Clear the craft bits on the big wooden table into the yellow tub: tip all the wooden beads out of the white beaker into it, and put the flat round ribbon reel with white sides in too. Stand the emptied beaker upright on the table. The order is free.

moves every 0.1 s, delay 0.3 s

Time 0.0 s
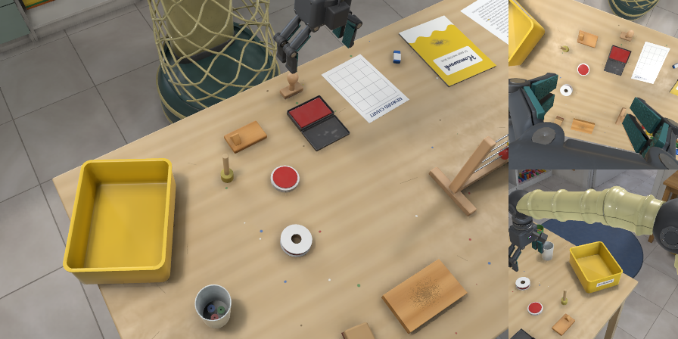C559 R533655406500600499586500550112e469560502

hold
R500505497
R499513491
R498525483500498500500
R497535476500497500500
R497540472500496500500
R496541471500495500500
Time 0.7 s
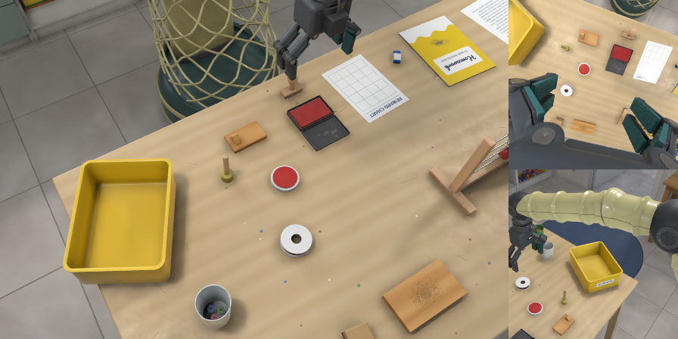C559 R532659403500600499586500551112e470562500

R496542471500495500500
R496542471499495500500
R496542470499495499500
R496542471499495499500
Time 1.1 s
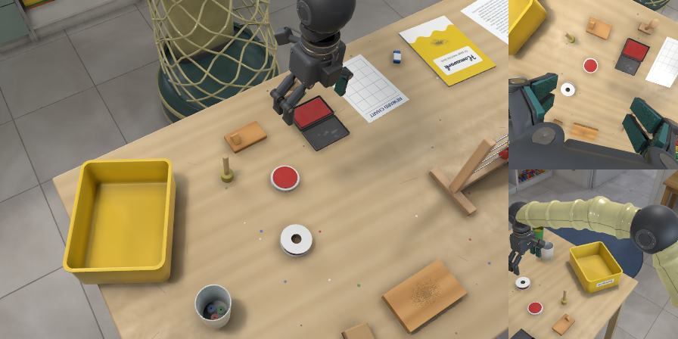C559 R531679389500600501582500557112e472577484

R496542471499495500500
R497541470499495500500
R497542470499495500500
R496542470499495500500
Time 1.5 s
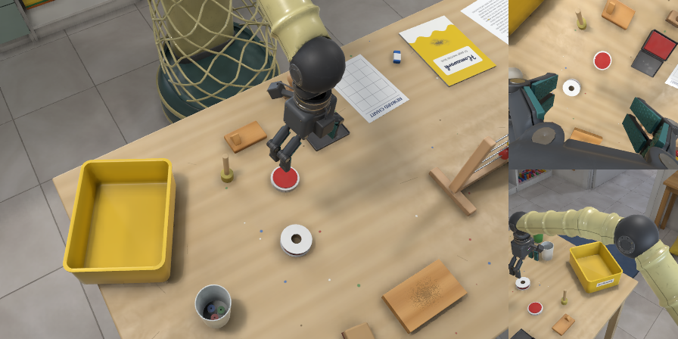C559 R529696378500600500578500563112e472588475

R496540471499495500500
R496538472499496500500
R497532477499497499500
R498523483
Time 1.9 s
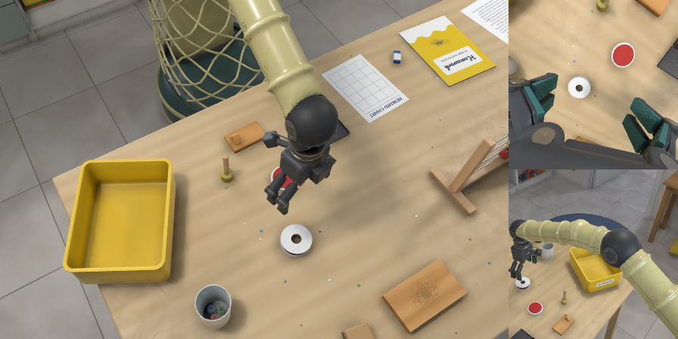C559 R527717363499600501572500569112e474613461

R499512489
R500506494499500500500
R500503497
hold
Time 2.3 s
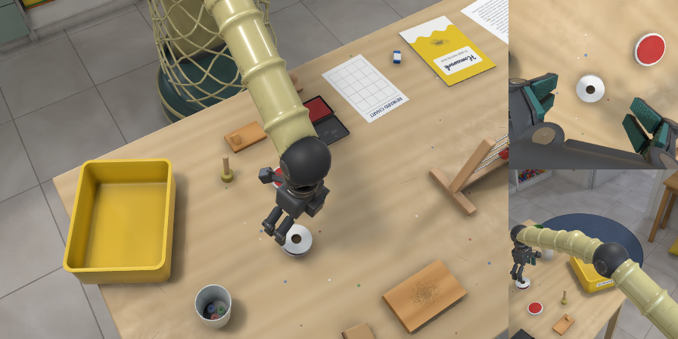C559 R526728355500600500570500571112e475628456

hold
hold
hold
R501501501
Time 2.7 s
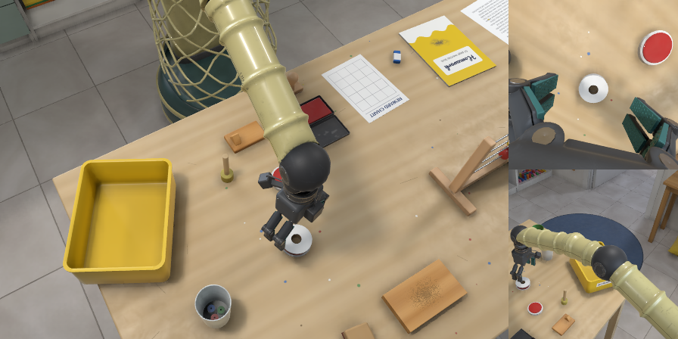C559 R526728354500600500570500571112e475630456

R502508500
R503516499
R504527497
R505533496
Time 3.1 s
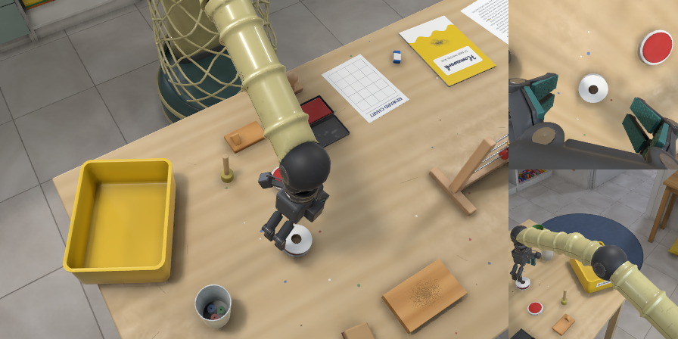C559 R526729354500600500570500571112e475630456

R504532498
R502525499
R501517500
R501511500
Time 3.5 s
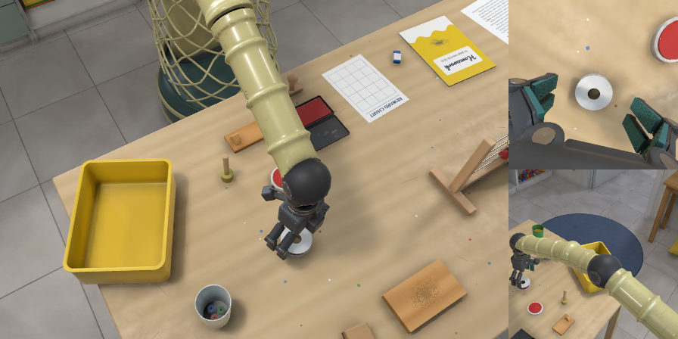C559 R528743353500600500570500571112e477643454

R501506500
hold
R500499501
hold
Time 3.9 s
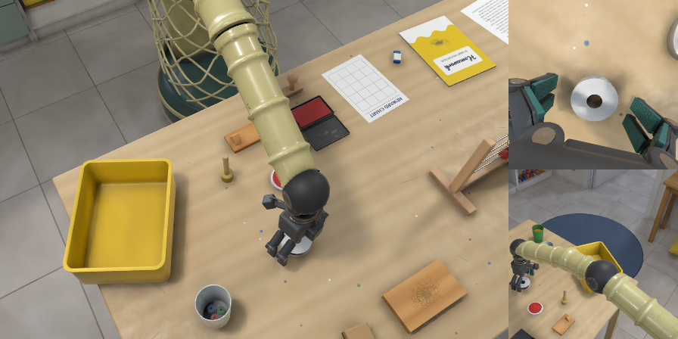C559 R528749353500600500570500571112e478648454

R500499500500500500460
R500499500500500500460
R500500500500500500460
R500500501500500500461
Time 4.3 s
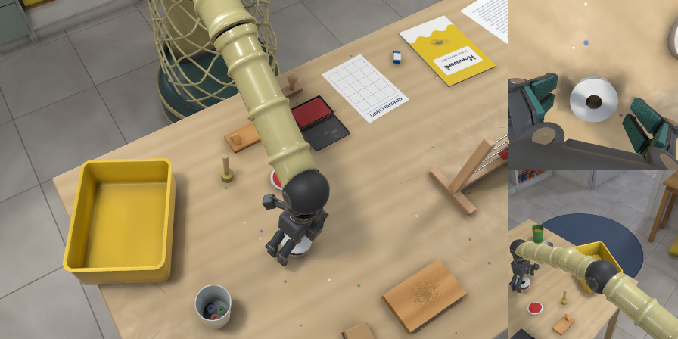C559 R528749353500600500570500571111e478648454

hold
R500500500
hold
hold
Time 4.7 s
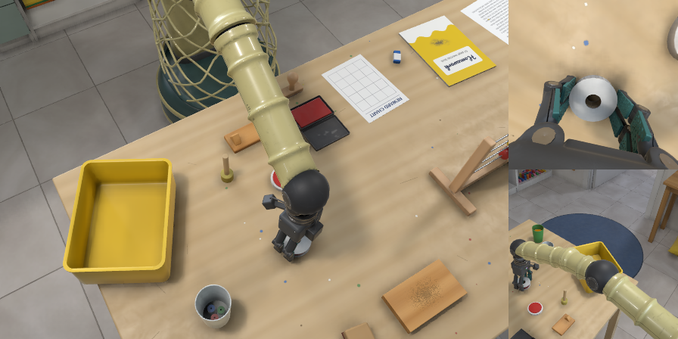C559 R528749353500600500570500571068e478648454

hold
R500488501
R498476501500499500500
R493461501500497500500
R485455502500494500500
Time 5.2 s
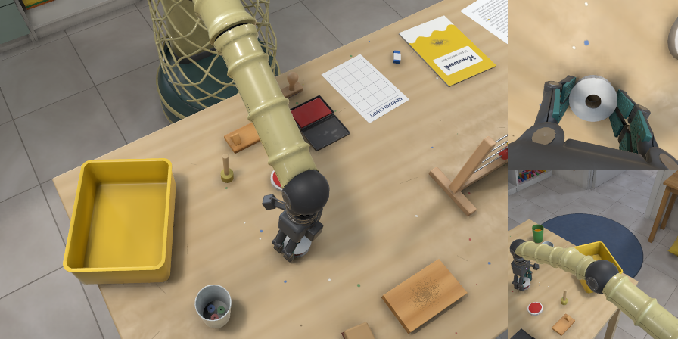C559 R528748353500600500570500571068e478646454

R473456502500489500500
R463463503501485500500
R455473503501484500500
R450482503501483500500
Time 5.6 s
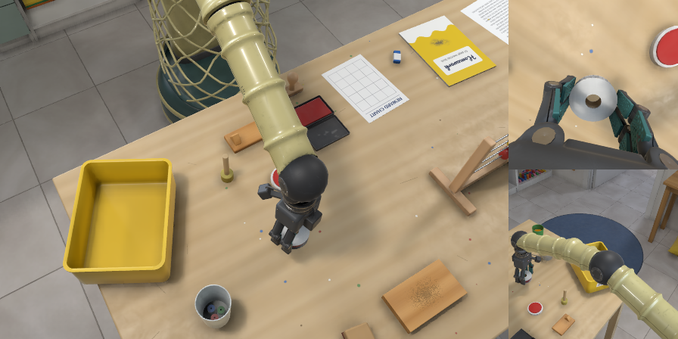C559 R523732353500600499565501576068e472628455

R447488504501483501500
R447490504501483501500
R448490504500483500500
R447490503500483500500
